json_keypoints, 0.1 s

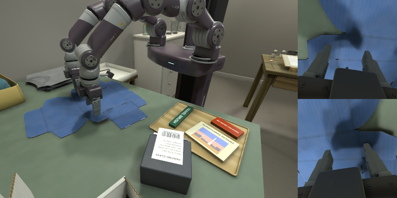R 588 -124 34, 3 20 -98, 8 -98 -20, 66. L 575 63 40, 5 -18 -98, 8 -98 19, 66. Base. Camera 664 596 379, -50 -70 -52, -82 57 2
{"right": {"points": [584.9, -148.7, 151.3, 584.7, -82.4, 42.5, 591.6, -165.9, 25.3]}, "left": {"points": [568.5, 85.6, 157.4, 578.1, 21.4, 47.7, 571.0, 105.5, 31.6]}, "base": [0.0, 0.0, 0.000]}

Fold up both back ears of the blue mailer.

{"right": {"points": [588.6, -196.0, 163.3, 587.9, -129.7, 53.2, 595.8, -220.0, 37.2]}, "left": {"points": [564.1, 122.0, 165.4, 573.2, 59.1, 54.2, 565.9, 147.1, 39.8]}}
